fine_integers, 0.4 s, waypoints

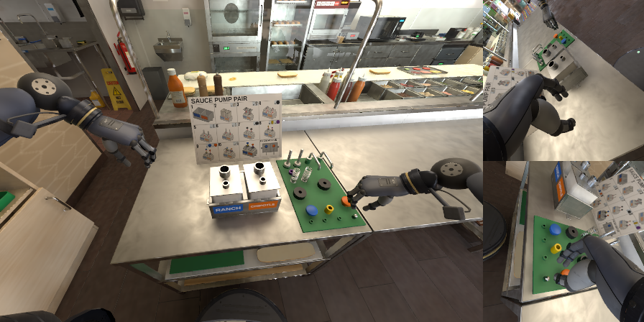R 424 -372 84, 0 0 -100, 34 94 0, 19, tips 15 30 125, 23 64 126, 6 64 126, -10 40 66, -22 39 60. L 440 322 232, -1 0 -100, -10 100 0, 44, tips 15 -17 124, 23 -76 126, 6 -77 125, -10 -40 66, -21 -39 59. Base. Camera 131 4 562, 71 4 -70, 5 -100 0
42361,-37164,8350,5346,30929,31,1924,1498,2982,12479,2336,6392,12562,594,6418,12589,-984,4040,6603,-2152,3927,5991,44035,32172,23200,1519,-31289,-40,4418,1498,-1730,12442,2345,-7628,12571,583,-7668,12542,-998,-4000,6593,-2123,-3882,5947,0,0,0

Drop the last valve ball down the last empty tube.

42038,-38470,5563,5349,30953,-30,1925,1500,2983,12480,2334,6396,12560,592,6423,12586,-987,4046,6560,-2132,3928,5993,44093,32212,23157,1517,-31286,-46,4412,1500,-1669,12445,2342,-7638,12570,579,-7652,12538,-1009,-4020,6550,-2149,-3947,5875,-1,-2,-1
